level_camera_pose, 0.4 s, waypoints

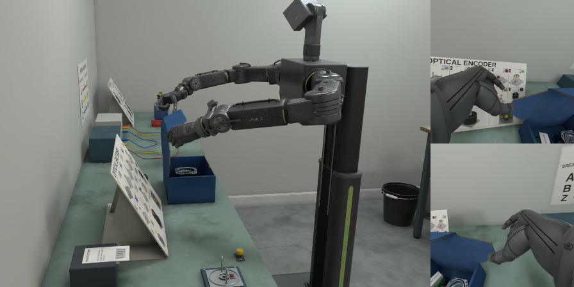R -206 375 1895, -4 63 -77, -100 -6 0, 39, tips 12 4 104, 12 75 105, 5 37 62, -8 34 56, -18 33 50. L -118 376 1406, -31 63 71, 94 7 34, 22, tips 13 -15 105, 13 -63 105, 6 -37 62, -8 -34 56, -18 -33 50. Base. Camera 655, 1 26 96, 100 -2 0
R449594724496563423400494500039t500500500i500500500m500500500r500500500l500500500 L470594601469563571594507534022t500500500i500500500m500500500r500500500l500500500 B500500500

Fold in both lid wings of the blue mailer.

R446601714499564423400498500026t501505500i500492500m500500501l500499500 L465602610472564572594502534022i500499500l500500501
